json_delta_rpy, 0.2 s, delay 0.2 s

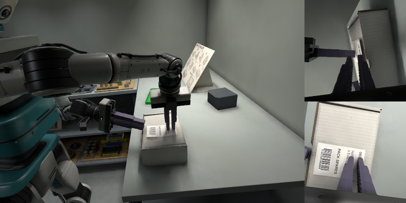R 592 9 94, 0 26 -97, 100 1 0, 9. L 480 18 108, 94 -19 -27, -26 5 -96, 13. Base. Camera 545 -562 467, -2 91 -42, 100 -2 -10

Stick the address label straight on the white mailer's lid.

{"right": {"position": {"x": -16.0, "y": -0.8, "z": 6.7}}, "left": {"position": {"x": 12.9, "y": 50.0, "z": 12.4}, "rotation": {"roll": 0.9, "pitch": 5.9, "yaw": 2.4}, "grip": 0.13}}
